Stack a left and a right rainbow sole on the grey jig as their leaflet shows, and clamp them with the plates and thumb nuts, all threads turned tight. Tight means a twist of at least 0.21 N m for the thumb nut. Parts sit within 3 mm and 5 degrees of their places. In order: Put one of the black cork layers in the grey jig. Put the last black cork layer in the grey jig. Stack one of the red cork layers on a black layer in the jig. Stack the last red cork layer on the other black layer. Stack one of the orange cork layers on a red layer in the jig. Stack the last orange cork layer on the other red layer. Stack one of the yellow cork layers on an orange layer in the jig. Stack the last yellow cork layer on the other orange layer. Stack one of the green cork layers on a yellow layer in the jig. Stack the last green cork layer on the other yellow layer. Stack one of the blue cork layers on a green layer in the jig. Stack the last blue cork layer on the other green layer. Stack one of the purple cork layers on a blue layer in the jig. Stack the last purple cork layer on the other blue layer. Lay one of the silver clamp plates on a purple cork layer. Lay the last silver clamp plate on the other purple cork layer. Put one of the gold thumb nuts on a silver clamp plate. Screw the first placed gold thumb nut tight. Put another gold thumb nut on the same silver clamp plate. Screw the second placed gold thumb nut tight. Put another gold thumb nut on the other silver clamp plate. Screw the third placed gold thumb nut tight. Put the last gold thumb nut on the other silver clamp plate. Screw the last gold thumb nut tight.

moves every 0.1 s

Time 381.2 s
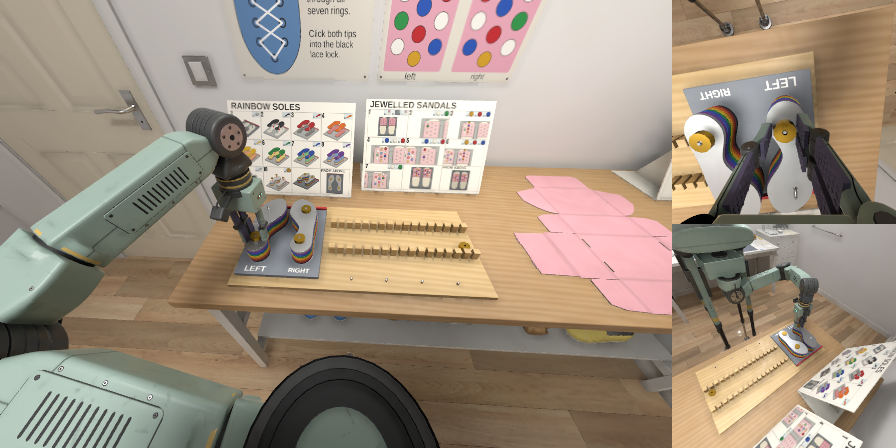C545 R452602343500600500401500517034e414563263 E503545

R499499499500455500500
R499500499500446500500
R500500500500444500500
R500500500500443500500e504486497
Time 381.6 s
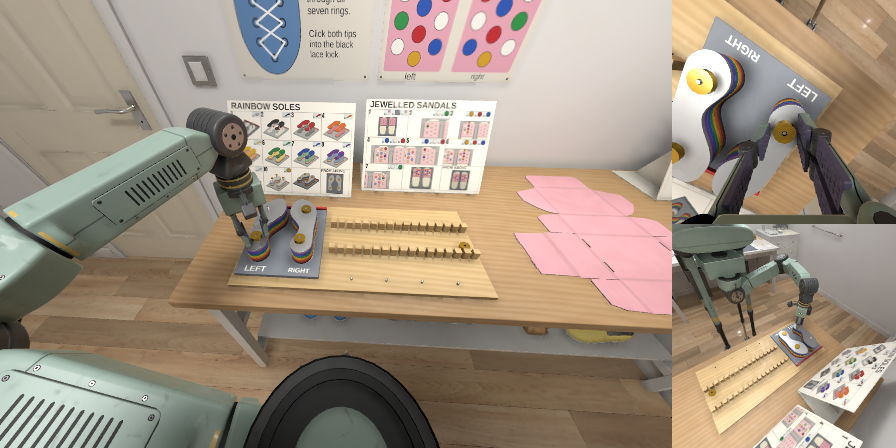C545 R452602343500600500419500441034e417552260 E503545

R500500500500444500500
R500500500500444500500
R500500500501442500500e503492497
R500499500501442500500e499503499
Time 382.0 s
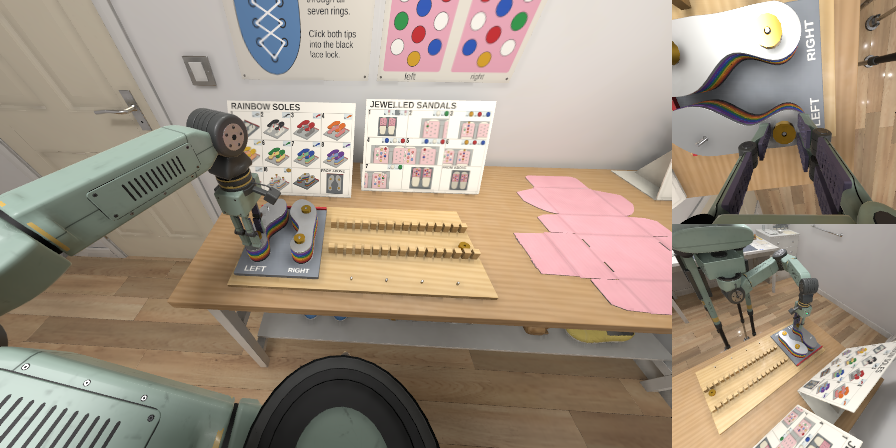C545 R452602343499600500490500401034e418547259 E503545

R500500500500444499500e499503500
R500500501500444499500e499503501
R500500500500444500500e501497499
R500500500500444500500e500500500
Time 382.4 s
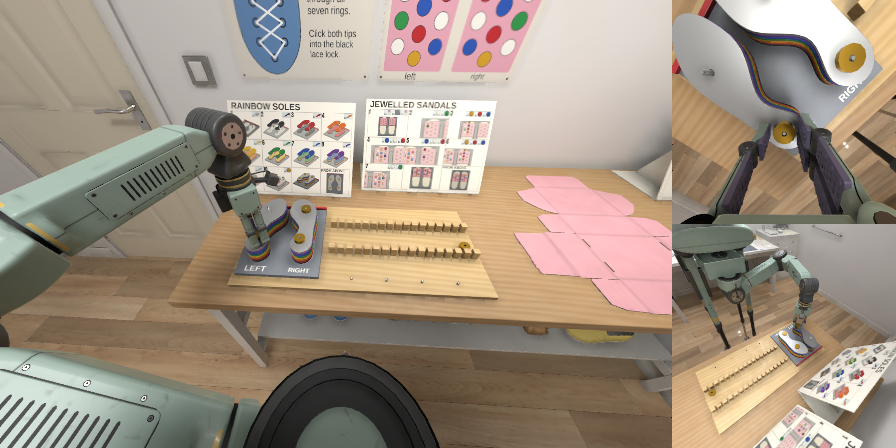C545 R452602343500600500567500426034e418547259 E503545

R500500500500444500500e500499500
R500500500500443500500e499504501
R500500500500443500500e500500500
R500500500500443500500e499504501
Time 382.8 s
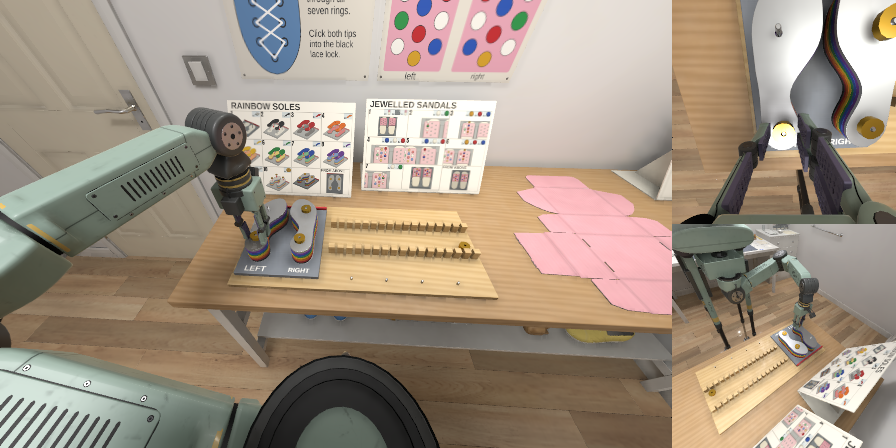C545 R451602343500600500600500499034e418548259 E503545

R500500500500444500500e501498500
R501500500500443500500e500499500
R500500500500443500500e500499500
R500500500500443500500e499502500
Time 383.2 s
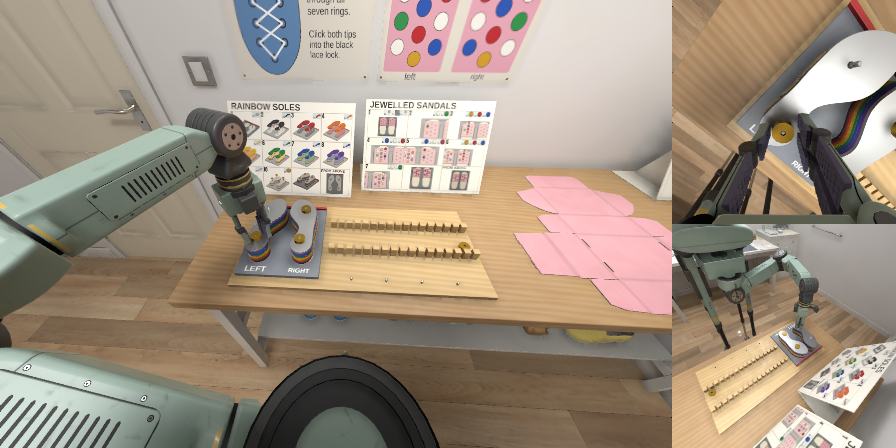C545 R452602343500600500567500574034e418548259 E503545

R500500500500443500500e500500500
R500500500500443500500e500501501
R500500500500443500500e500500500
R500500500500443500500e501497499
